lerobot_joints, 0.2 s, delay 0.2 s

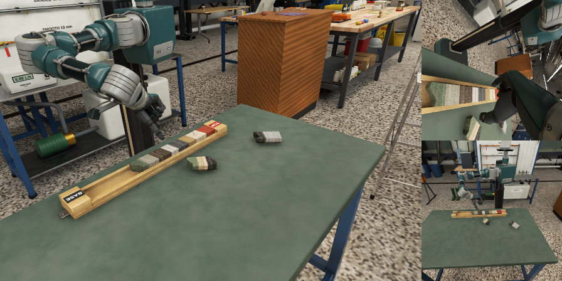R joints 88 90 -95 90 134 -93 -145, 381 -401 123, 34 33 -88, -69 72 1, 49, tips 15 3 124, 15 90 126, 6 44 74, -10 40 66, -21 39 60. Torso joints 699. Base. Camera 890 -988 504, -43 76 -49, 88 48 -3
{"j1.pos": 87.8, "j2.pos": 90.1, "j3.pos": -95.4, "j4.pos": 89.9, "j5.pos": 134.0, "j6.pos": -93.2, "j7.pos": -145.4, "grip.pos": 51, "thumb_x.pos": 15.3, "thumb_y.pos": 2.8, "thumb_z.pos": 124.4, "index_x.pos": 14.8, "index_y.pos": 89.9, "index_z.pos": 125.7, "middle_x.pos": 6.1, "middle_y.pos": 43.8, "middle_z.pos": 74.3, "ring_x.pos": -9.6, "ring_y.pos": 40.0, "ring_z.pos": 66.0, "little_x.pos": -21.5, "little_y.pos": 38.8, "little_z.pos": 59.9, "t1.pos": 698.8, "forward.pos": 0.0, "left.pos": 0.0, "turn_left.pos": 0.0}

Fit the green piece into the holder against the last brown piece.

{"j1.pos": 85.2, "j2.pos": 78.0, "j3.pos": -94.6, "j4.pos": 77.7, "j5.pos": 138.1, "j6.pos": -84.5, "j7.pos": -143.1, "grip.pos": 51, "thumb_x.pos": 15.3, "thumb_y.pos": 2.9, "thumb_z.pos": 124.4, "index_x.pos": 14.7, "index_y.pos": 89.8, "index_z.pos": 125.7, "middle_x.pos": 6.1, "middle_y.pos": 43.9, "middle_z.pos": 74.4, "ring_x.pos": -9.6, "ring_y.pos": 40.0, "ring_z.pos": 66.1, "little_x.pos": -21.0, "little_y.pos": 38.8, "little_z.pos": 59.4, "t1.pos": 700.4, "forward.pos": 0.0, "left.pos": 0.0, "turn_left.pos": 0.0}
